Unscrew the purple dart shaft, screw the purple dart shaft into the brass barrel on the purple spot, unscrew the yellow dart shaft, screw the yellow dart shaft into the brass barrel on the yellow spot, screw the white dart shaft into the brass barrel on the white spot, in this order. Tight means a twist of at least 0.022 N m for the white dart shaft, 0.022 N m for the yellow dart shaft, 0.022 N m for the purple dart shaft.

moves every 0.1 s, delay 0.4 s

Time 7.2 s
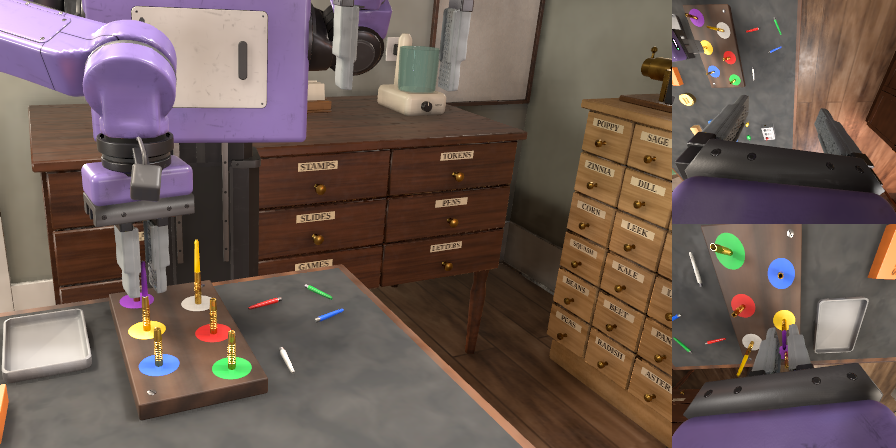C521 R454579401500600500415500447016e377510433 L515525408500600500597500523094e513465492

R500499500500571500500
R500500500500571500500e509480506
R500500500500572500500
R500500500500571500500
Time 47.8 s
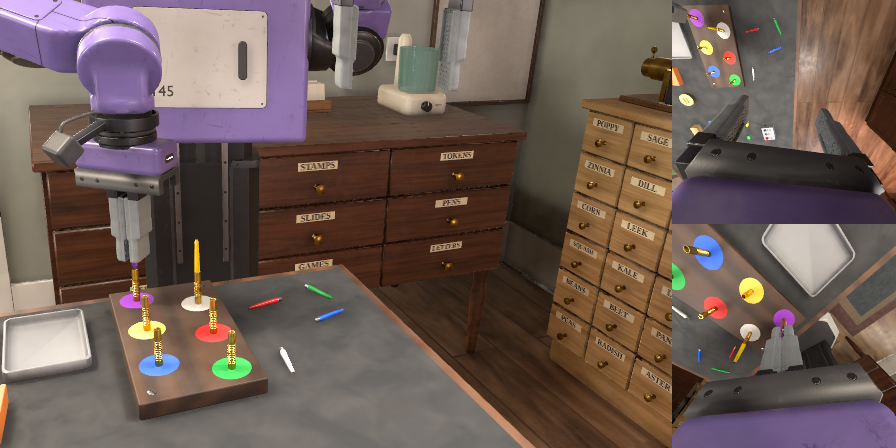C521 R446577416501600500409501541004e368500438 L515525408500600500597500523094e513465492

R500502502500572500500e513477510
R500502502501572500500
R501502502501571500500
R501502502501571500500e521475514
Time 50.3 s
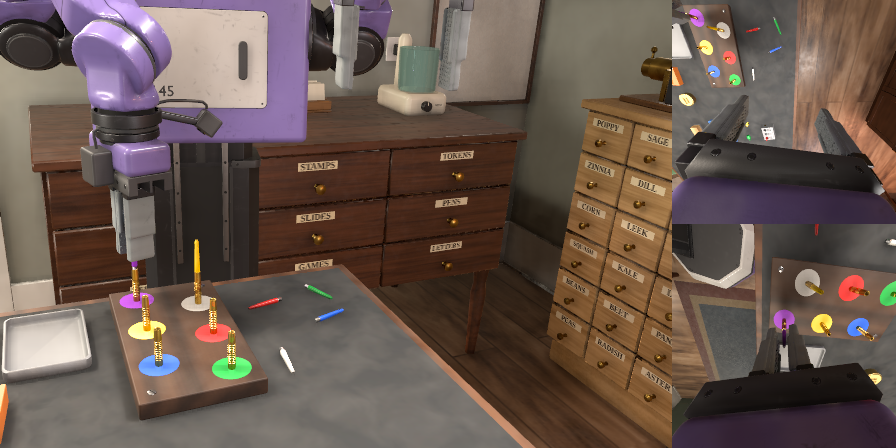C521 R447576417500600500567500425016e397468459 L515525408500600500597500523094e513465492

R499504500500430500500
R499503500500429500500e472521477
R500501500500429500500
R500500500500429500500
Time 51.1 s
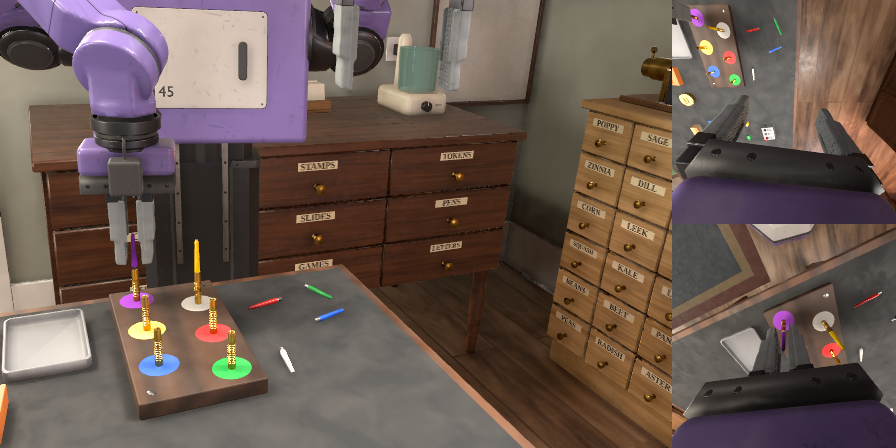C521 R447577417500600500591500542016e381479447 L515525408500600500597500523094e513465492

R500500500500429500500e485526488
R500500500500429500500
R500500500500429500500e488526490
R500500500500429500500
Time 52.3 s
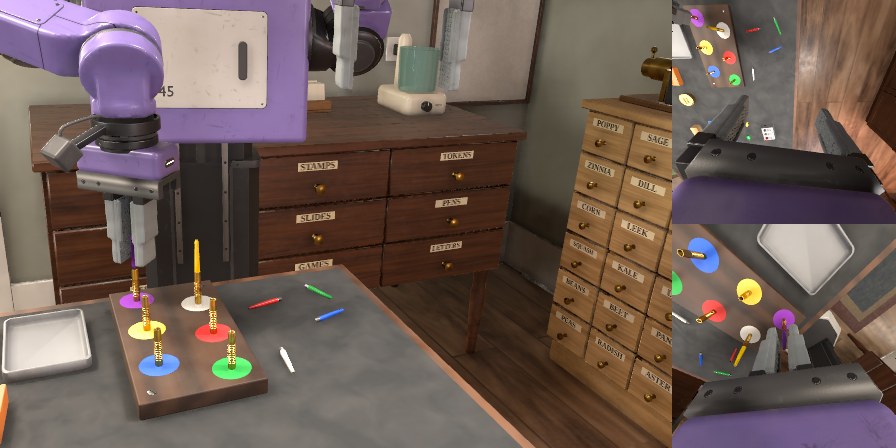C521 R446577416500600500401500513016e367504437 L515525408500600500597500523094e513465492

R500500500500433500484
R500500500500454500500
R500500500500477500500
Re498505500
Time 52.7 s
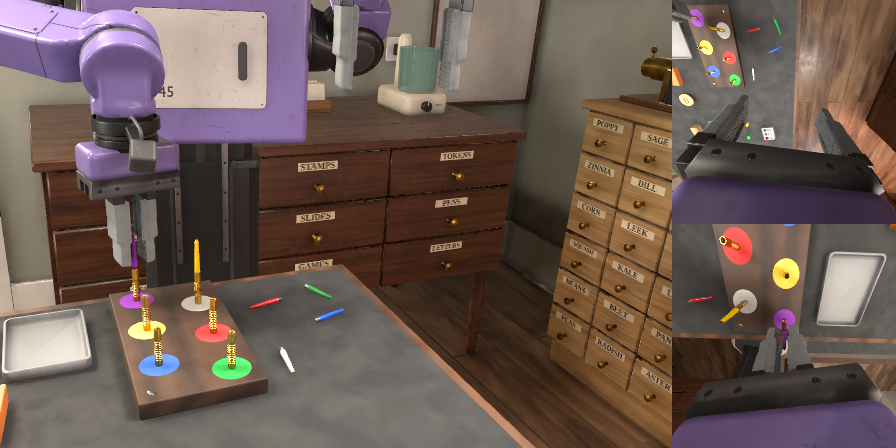C521 R447577416500600500428500431016e366511435 L515525408500600500597500523094e513465492

R500500501500503500500
R500500501500525500500
R500501501500549500500e502488501
R500501501500566500500
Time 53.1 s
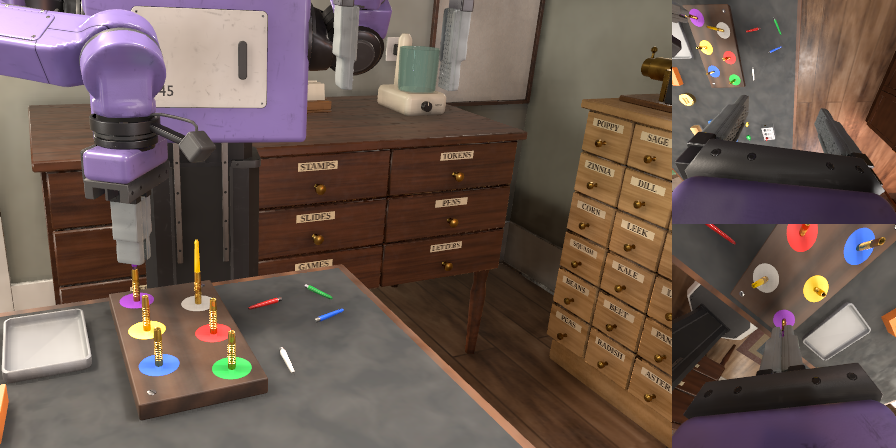C521 R446577416500600500483500401004e365516435 L515525408500600500597500523094e513464492

R500501501500570500500
R500501501500571500500e505480503
R500501501500572500500
R500501501501572500500
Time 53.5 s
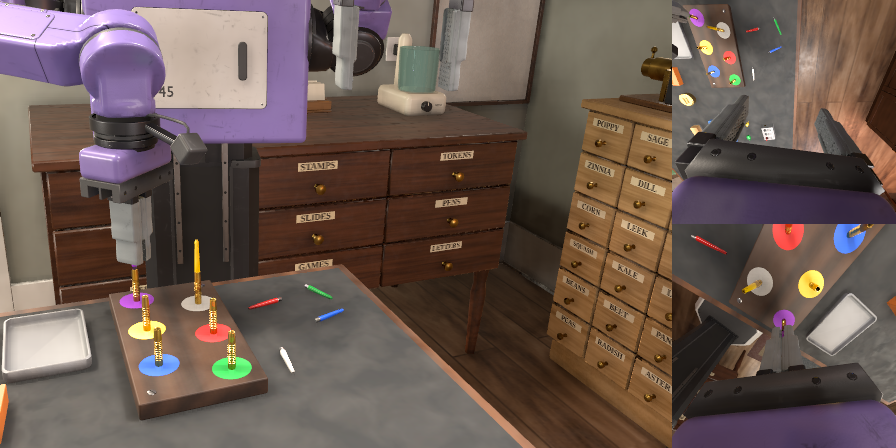C521 R446577416500600500448500414004e365513435 L515525408500600500597500523094e513464492

R500501501501571500500e507478505
R500501501501571500500
R500501501500571500500e508479506
R500501501500572500500
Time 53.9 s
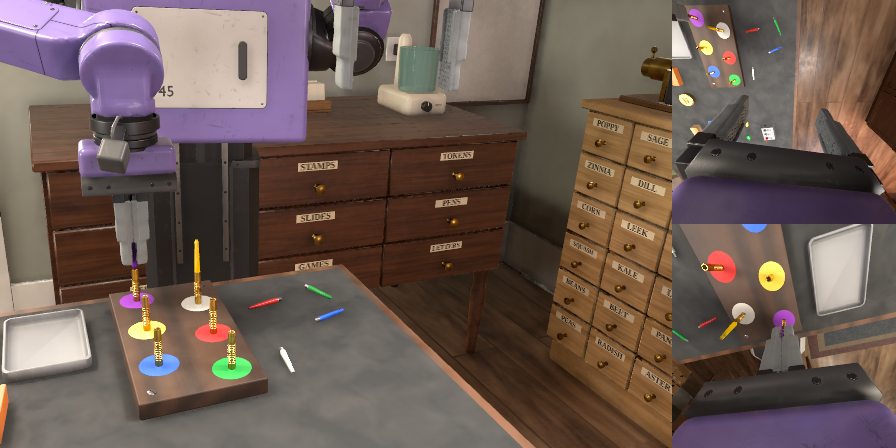C521 R446577416500600499403500476004e366507436 L515525408500600500597500523094e513465492

R500501501501572500500e511478507
R501501501501571500500
R501500501501571500500e514476510
R501500501501571500500
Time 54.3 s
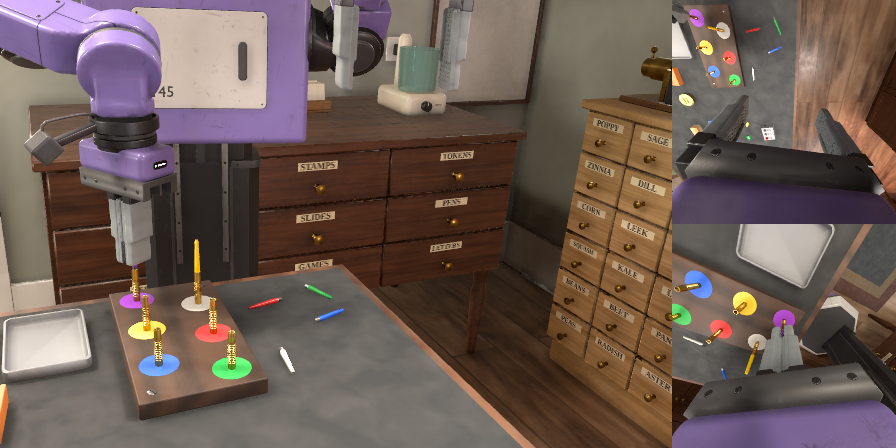C521 R446577416500600499420501560004e369499438 L515525408500600500597500523094e513465492

R500500501501571500500e517477512
R500500501500571500500
R500500501500572500500e520476515
R500500501500572500500
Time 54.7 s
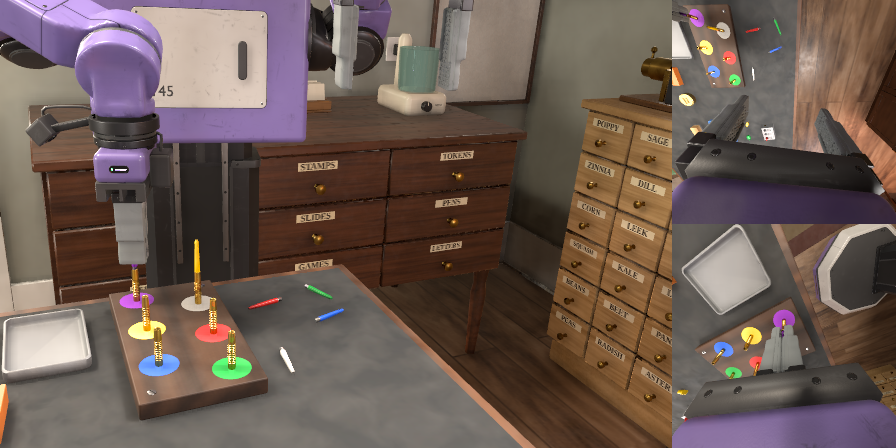C521 R446577416500600500498500600004e373490441 L515525408500600500597500523094e513465492

R501500501501571500500e524479517 L500500500
R501500501501571500500
R501500501500571500500
R500500501500571500500e529482522
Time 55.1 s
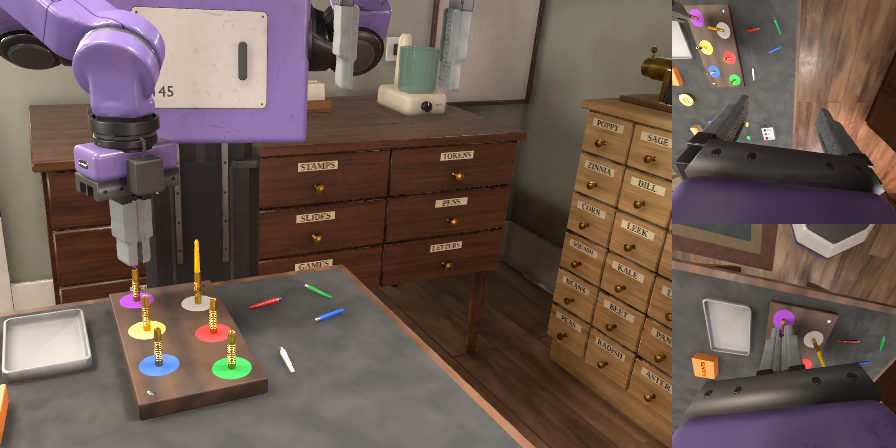C521 R446578416500600499584500555004e382479447 L515525408500600500597500523094e513465492

R500500501500567500500
R500500501500546500500
R500500501500523500500
hold
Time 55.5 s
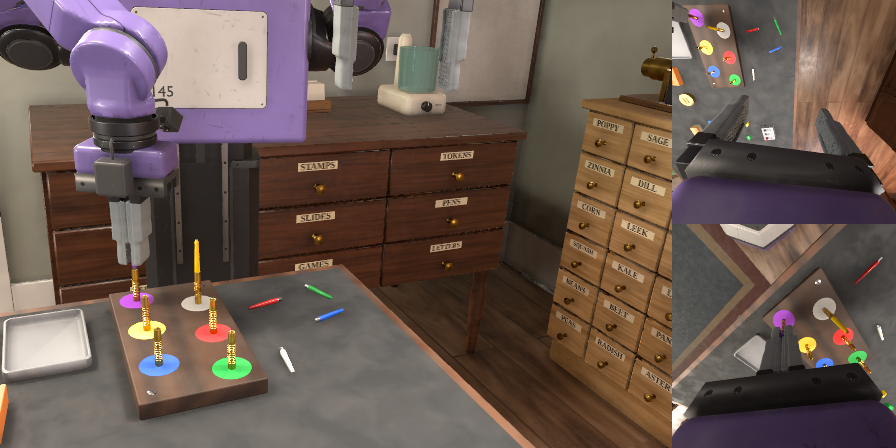C521 R446578416500600500595500469004e392471455 L515525408500600500597500523094e513465492

hold
hold
R500500501500499500512
hold
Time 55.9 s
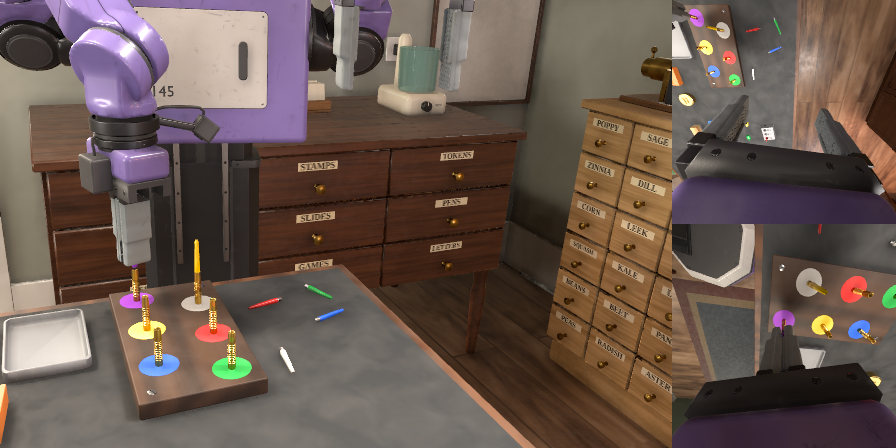C521 R446578416500600500567499425004e397469459 L515525408500600500597500523094e513465492

hold
hold
hold
hold
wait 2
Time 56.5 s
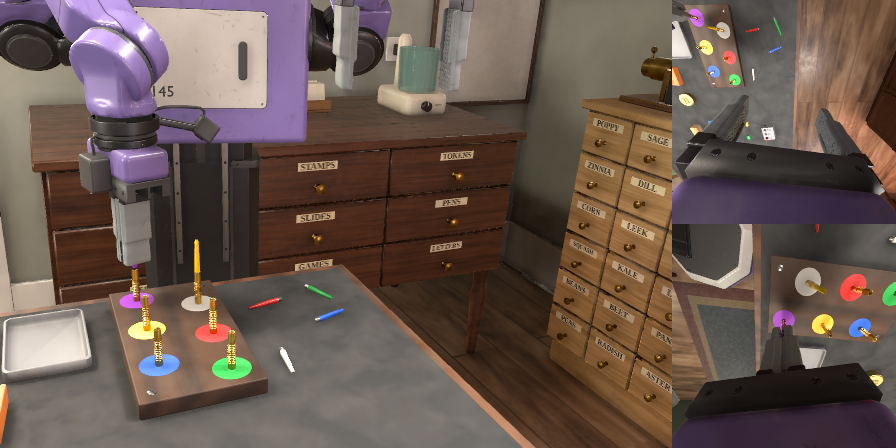C521 R446578416500600499567499425004e397469459 L515525408500600500597500523094e513465492

R500500500500487500500
R500500500500463501500e483509486
R500500500500441501500
R500501499500431500500
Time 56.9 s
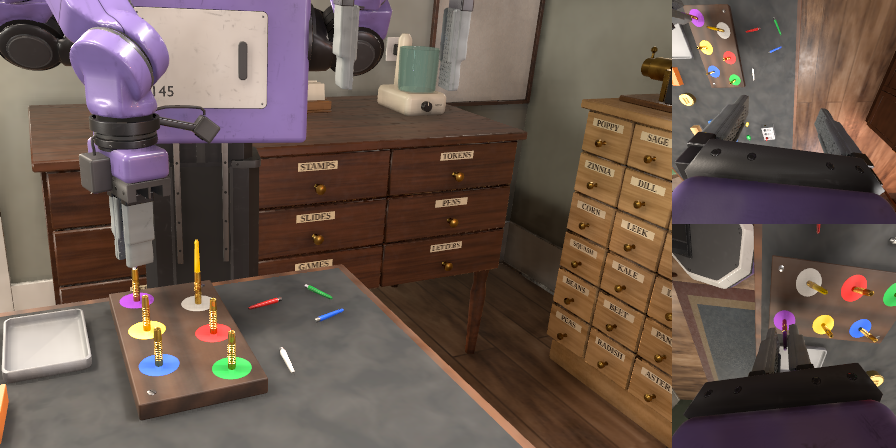C521 R446578417500600500567499426016e397469459 L515525408500600500597500523094e513465492

R500500499500429500500e472520478
R500500500500429500500
R500500500500429500500
R500500500500429500500e477525481
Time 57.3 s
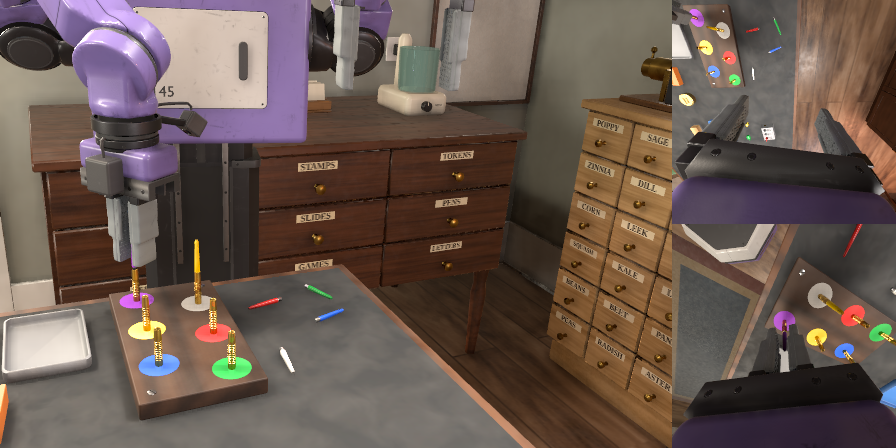C521 R446578416500600500597500477016e390473453 L515525408500600500597500523094e513465492

R500500500500429500500
R500500500500429500500e480527484
R500501500500429500500
R500500500500429500500e484526487
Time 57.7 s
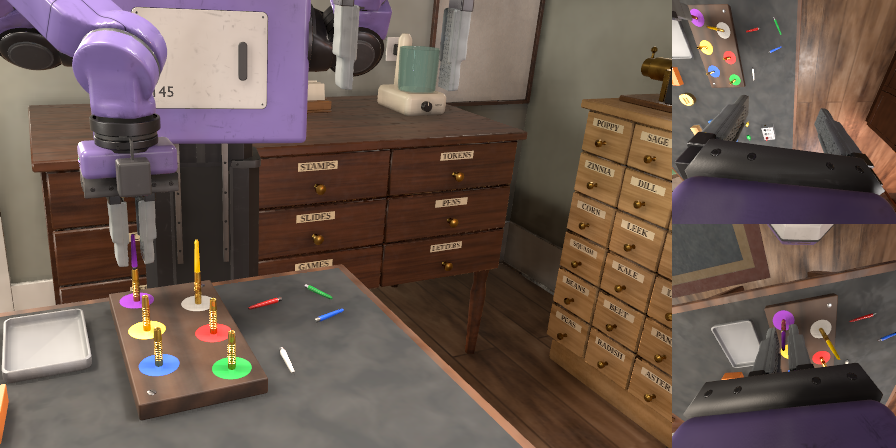C521 R447578416500600500579500561016e380481446 L515525408500600500597500523094e513465492

R500500500500429500500
R500500500500429500500e487525490
R500501500500429500500
R500500500499429500500e490525492
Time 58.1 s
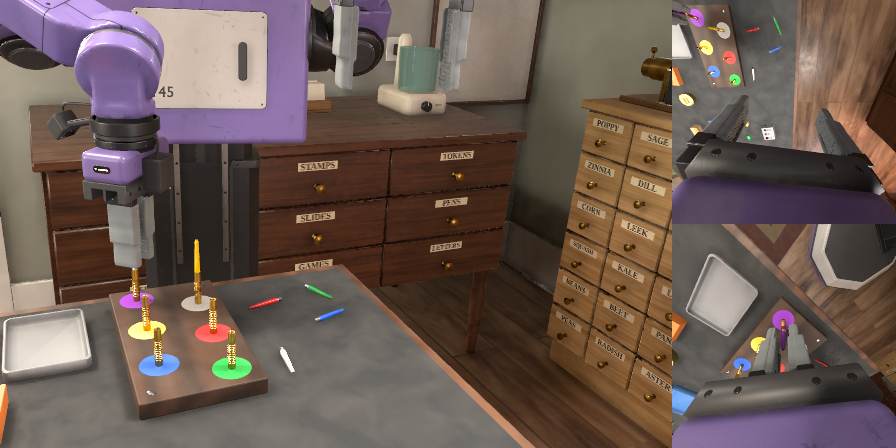C521 R447578416500600500501500600016e373490441 L515525408500600500597500523094e513465492

R500500501500429500500
R500500501500429500500e492524494
R500500500500429500500
R500500500500429500500
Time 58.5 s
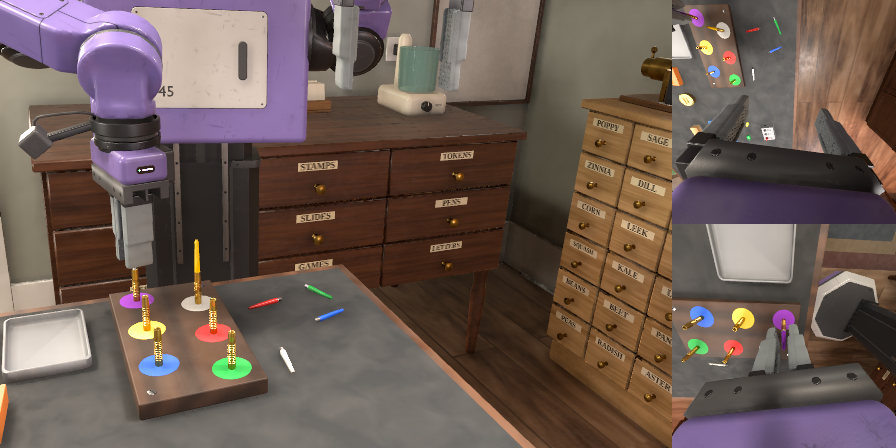C521 R446578416500600500423500564016e369499438 L515525408500600500597500523094e513465492

R500500500500429500500e494522496
R500500500500429499500
R500500500500429499500
R500500500500429500500e498523497
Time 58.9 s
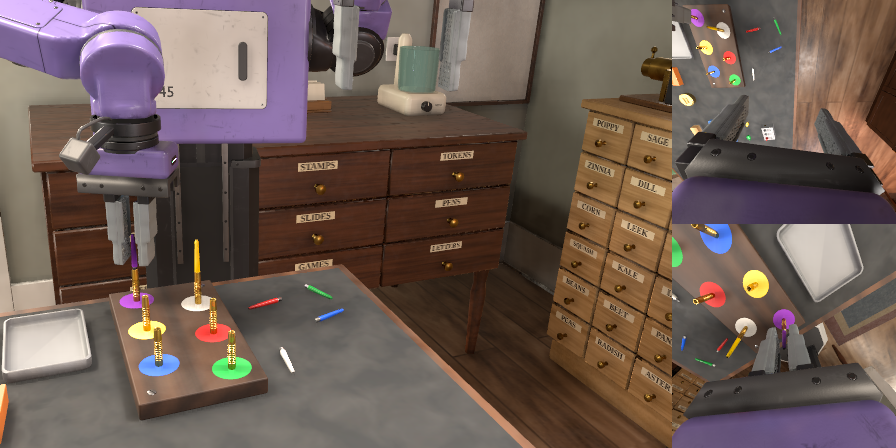C521 R447578416500600500402500480016e367507436 L515525408500600500597500523094e513465492

R500501500500442500484
R500501500500466500500
R500500501500487500500
hold
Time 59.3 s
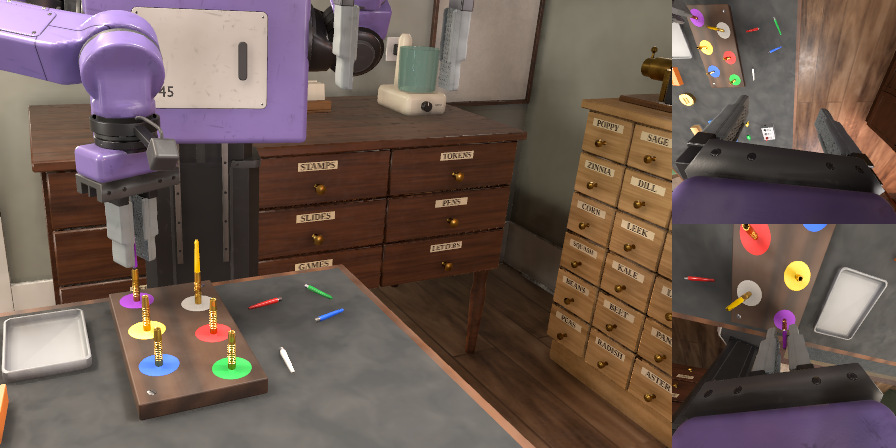C521 R446578416500600500455500411016e365515435 L515525408500600500597500523094e513465492

R500501501500513500500
R500501501500538500500
R500501501500559500500e501483502
R500501501501569500500
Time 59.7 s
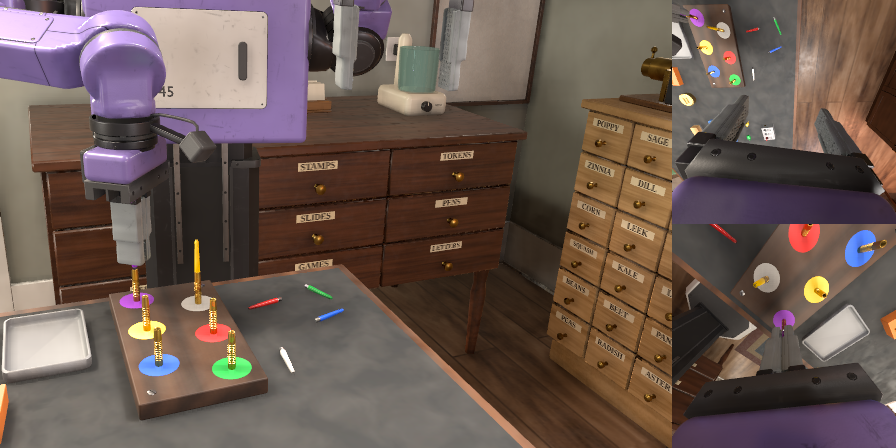C521 R446578416500600500484500401004e365518435 L515525408500600500597500523094e513465492

R500501501501571500500e503480503
R500501501501572500500
R500501501500572500500e504479504
R500501501500572500500
